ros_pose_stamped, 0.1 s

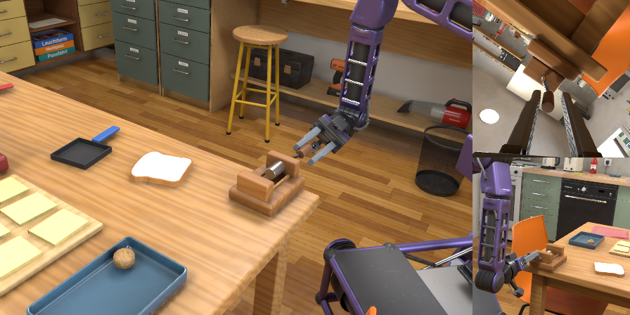R 374 -195 806, 73 69 1, -59 63 -50, 31. Camera 690 556 1258, -19 -84 -51, -98 19 5
pose: {position: {x: 0.3735, y: -0.1955, z: 0.8056}, orientation: {x: -0.422, y: 0.564, z: 0.083, w: 0.705}}
gripper: {position: 0.0313}

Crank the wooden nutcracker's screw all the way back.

pose: {position: {x: 0.3735, y: -0.1955, z: 0.8055}, orientation: {x: -0.353, y: 0.607, z: 0.162, w: 0.693}}
